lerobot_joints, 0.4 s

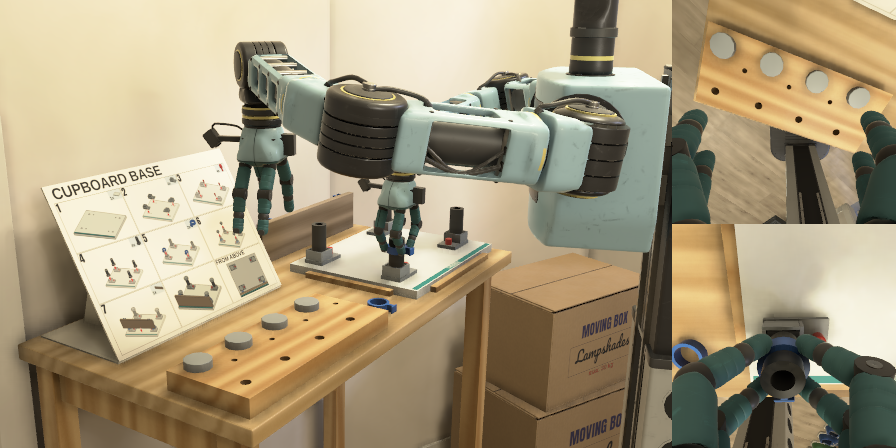R joints 82 74 -95 129 -101 81 -14, 369 -260 54, 2 0 -100, -34 -94 0, 17, tips 20 -16 130, 19 17 130, -19 16 130, -19 -16 131. L joints 97 31 -85 86 -84 100 -35, 513 122 208, 0 0 -100, 0 -100 0, 112, tips 19 66 131, 19 -66 131, -19 -66 131, -19 66 131. Torso joints 736. Base. Camera 147 1212 512, 22 -94 -27, -97 -23 0
{"right_j1.pos": 81.8, "right_j2.pos": 74.1, "right_j3.pos": -94.8, "right_j4.pos": 129.2, "right_j5.pos": -100.7, "right_j6.pos": 81.1, "right_j7.pos": -14.3, "right_grip.pos": 15, "right_thumb_x.pos": 19.5, "right_thumb_y.pos": -16.2, "right_thumb_z.pos": 129.9, "right_index_x.pos": 18.6, "right_index_y.pos": 16.5, "right_index_z.pos": 130.5, "right_middle_x.pos": -18.6, "right_middle_y.pos": 15.6, "right_middle_z.pos": 130.3, "right_ring_x.pos": -18.6, "right_ring_y.pos": -16.3, "right_ring_z.pos": 130.7, "left_j1.pos": 97.3, "left_j2.pos": 31.0, "left_j3.pos": -84.6, "left_j4.pos": 85.6, "left_j5.pos": -84.5, "left_j6.pos": 99.6, "left_j7.pos": -34.7, "left_grip.pos": 100, "left_thumb_x.pos": 18.6, "left_thumb_y.pos": 66.1, "left_thumb_z.pos": 131.0, "left_index_x.pos": 18.6, "left_index_y.pos": -66.1, "left_index_z.pos": 131.0, "left_middle_x.pos": -18.6, "left_middle_y.pos": -66.1, "left_middle_z.pos": 131.0, "left_ring_x.pos": -18.6, "left_ring_y.pos": 66.1, "left_ring_z.pos": 131.0, "t1.pos": 735.6, "forward.pos": 0.0, "left.pos": 0.0, "turn_left.pos": 0.0}

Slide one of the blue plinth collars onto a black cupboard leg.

{"right_j1.pos": 78.8, "right_j2.pos": 73.1, "right_j3.pos": -96.5, "right_j4.pos": 127.7, "right_j5.pos": -104.2, "right_j6.pos": 78.0, "right_j7.pos": -13.9, "right_grip.pos": 1, "right_thumb_x.pos": 19.0, "right_thumb_y.pos": -3.6, "right_thumb_z.pos": 125.1, "right_index_x.pos": 20.6, "right_index_y.pos": -5.5, "right_index_z.pos": 120.5, "right_middle_x.pos": -16.6, "right_middle_y.pos": -4.4, "right_middle_z.pos": 121.3, "right_ring_x.pos": -16.6, "right_ring_y.pos": 6.7, "right_ring_z.pos": 119.8, "left_j1.pos": 97.3, "left_j2.pos": 31.0, "left_j3.pos": -84.6, "left_j4.pos": 85.6, "left_j5.pos": -84.5, "left_j6.pos": 99.6, "left_j7.pos": -34.7, "left_grip.pos": 100, "left_thumb_x.pos": 18.6, "left_thumb_y.pos": 66.1, "left_thumb_z.pos": 131.0, "left_index_x.pos": 18.6, "left_index_y.pos": -66.1, "left_index_z.pos": 131.0, "left_middle_x.pos": -18.6, "left_middle_y.pos": -66.1, "left_middle_z.pos": 131.0, "left_ring_x.pos": -18.6, "left_ring_y.pos": 66.2, "left_ring_z.pos": 131.0, "t1.pos": 735.6, "forward.pos": 0.0, "left.pos": 0.0, "turn_left.pos": 0.0}
